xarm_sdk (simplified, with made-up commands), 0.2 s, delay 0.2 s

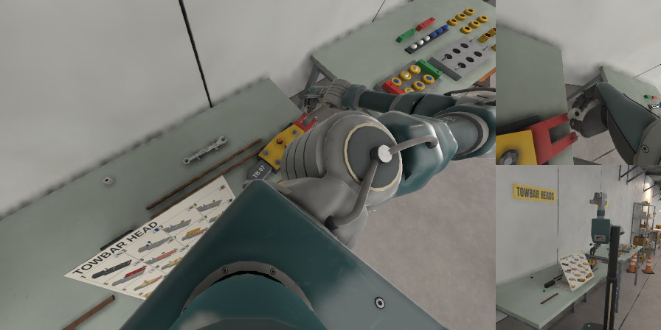R 223 -613 89, 1 0 -100, 68 -74 1, 17, tips 15 30 124, 23 62 125, 7 61 125, -11 43 56, -22 42 51. Base. Head -49 69. Camera 86 -49 728, 24 -27 -93, -76 -65 0
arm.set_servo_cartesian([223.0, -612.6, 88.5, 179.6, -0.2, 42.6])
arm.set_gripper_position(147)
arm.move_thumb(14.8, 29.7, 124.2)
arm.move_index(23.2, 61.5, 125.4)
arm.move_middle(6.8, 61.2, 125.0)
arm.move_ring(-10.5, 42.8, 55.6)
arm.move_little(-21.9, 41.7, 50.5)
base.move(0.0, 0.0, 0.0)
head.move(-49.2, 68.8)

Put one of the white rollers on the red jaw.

arm.set_servo_cartesian([224.4, -614.0, 80.4, 178.6, -1.2, 42.6])
arm.set_gripper_position(12)
arm.move_thumb(17.2, 51.5, 117.1)
arm.move_index(21.4, 48.6, 120.1)
arm.move_middle(6.4, 50.8, 120.1)
arm.move_ring(-10.3, 42.7, 55.6)
arm.move_little(-21.2, 41.3, 50.9)
